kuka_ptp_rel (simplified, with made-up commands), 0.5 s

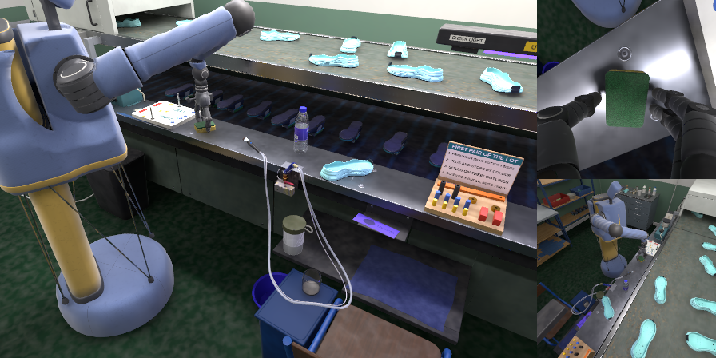R joints 109 8 -117 113 -61 9 110, 608 103 781, -1 0 -100, 12 99 0, 82, tips 0 -53 177, 15 51 178, -15 51 178. Torso joints 565. Base. Camera -62 -1480 1562, 47 69 -55, 83 -55 1

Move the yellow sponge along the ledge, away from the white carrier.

PTP_REL {A1 -0.56, A2 -0.18, A3 -0.24, A4 -0.24, A5 0.10, A6 -0.52, A7 -0.11}
GRIP(71.7)
SET_thumb({thumb_x 0.0, thumb_y 7.9, thumb_z 0.0})
SET_index({index_x 0.0, index_y -8.4, index_z 0.0})
SET_middle({middle_x 0.0, middle_y -8.4, middle_z 0.0})
